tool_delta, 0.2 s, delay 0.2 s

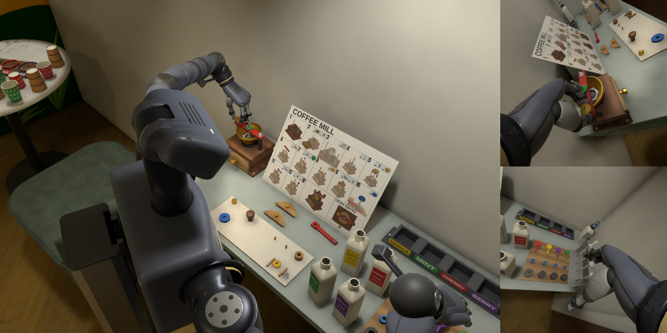R 337 799 385, 0 100 0, 91 0 41, 96, tips 15 -12 123, 21 106 124, 4 106 125, -13 107 122, -28 104 102. L -58 972 1265, 0 100 -1, -82 0 57, 19, tips 15 -30 124, 24 -63 125, 6 -64 125, -10 -43 56, -22 -42 51. Base. Camera 1939, -1 70 72, 100 1 0

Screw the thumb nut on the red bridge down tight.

R500500500 L500499501500499458504t500503500i500498500m500497500r500500501l501500500 B500500500
